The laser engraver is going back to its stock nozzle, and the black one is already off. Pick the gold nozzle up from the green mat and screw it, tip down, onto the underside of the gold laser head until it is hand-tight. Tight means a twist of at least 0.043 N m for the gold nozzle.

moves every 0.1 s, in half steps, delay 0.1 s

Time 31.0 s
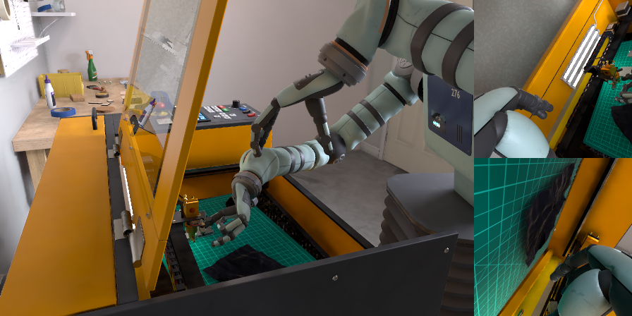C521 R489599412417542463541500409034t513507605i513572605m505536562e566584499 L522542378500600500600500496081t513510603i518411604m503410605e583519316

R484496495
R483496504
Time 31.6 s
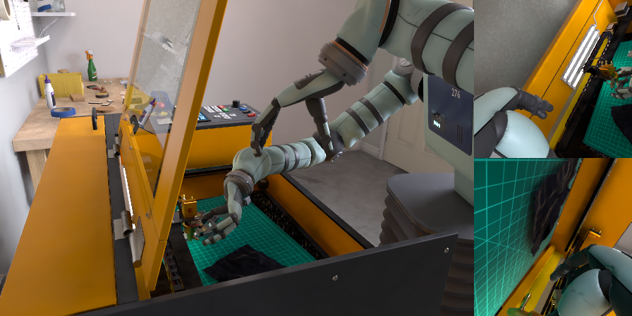C521 R483599413417542463541500409036t514506605i513572605m505536562e563581498 L522542378500600500600500496081t513510603i518411604m503410605e583519316

R518496513
R527496498
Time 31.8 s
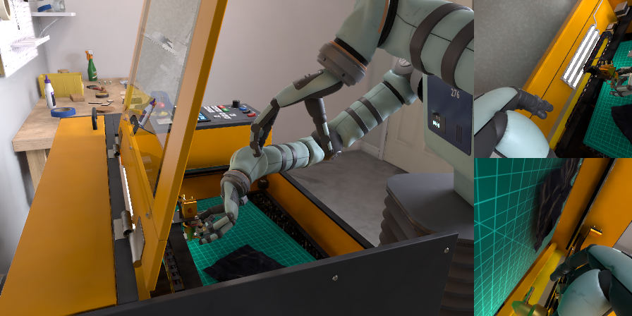C521 R483599414417542463541500409035t513506604i513572605m505536562e564581499 L521542378500600500600500496081t513510603i518411604m503410605e583519316

R526494481
R510496480
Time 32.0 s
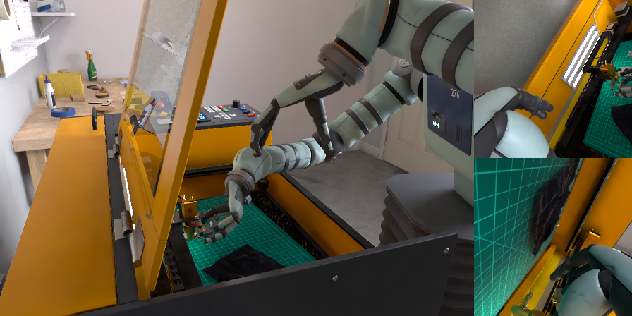C521 R486599414417542463541500409035t513507604i513572605m505536562e565583500 L522542378500600500600500496081t513510603i518411604m503410605e583519316

R495498490
R488498504
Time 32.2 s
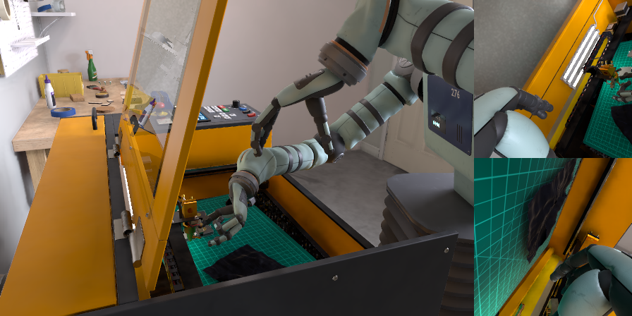C521 R487599411417542463541500409035t513507604i513572605m505536562e565583498 L522542378500600500600500496081t513510603i518411604m503410605e583519316

R484496514t500501501
R481496512
